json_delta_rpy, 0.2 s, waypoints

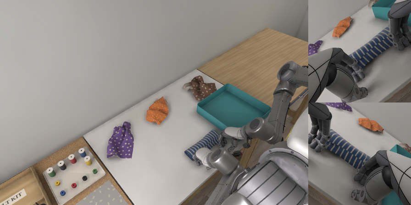R 366 -96 817, -3 9 -100, 99 10 -2, 20, tips 16 33 134, 25 68 135, 7 69 135, -11 69 131. L 366 51 818, -4 -9 -100, -99 10 3, 20, tips 16 -33 134, 25 -69 135, 6 -69 135, -11 -69 131. Base. Camera 46 549 1783, 58 -41 -70, -62 -79 -5

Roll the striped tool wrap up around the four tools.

{"right": {"position": {"x": 0.0, "y": 0.0, "z": 4.0}, "rotation": {"roll": 0.0, "pitch": 1.1, "yaw": 0.0}, "thumb": {"thumb_x": 0.1, "thumb_y": -0.5, "thumb_z": -0.2}, "index": {"index_x": -0.3, "index_y": 0.7, "index_z": -0.1}, "middle": {"middle_x": -0.2, "middle_y": 1.0, "middle_z": -0.3}, "ring": {"ring_x": 0.0, "ring_y": 0.0, "ring_z": 0.5}}, "left": {"position": {"x": 1.6, "y": -1.2, "z": 4.0}, "rotation": {"roll": 0.0, "pitch": 1.1, "yaw": 0.0}, "thumb": {"thumb_x": 0.1, "thumb_y": 0.2, "thumb_z": -0.3}, "index": {"index_x": -0.2, "index_y": -0.2, "index_z": 0.0}, "middle": {"middle_x": 0.0, "middle_y": -0.9, "middle_z": 0.3}}, "base": {"forward": 0.4, "left": 0.5, "turn_left": 0.0}}
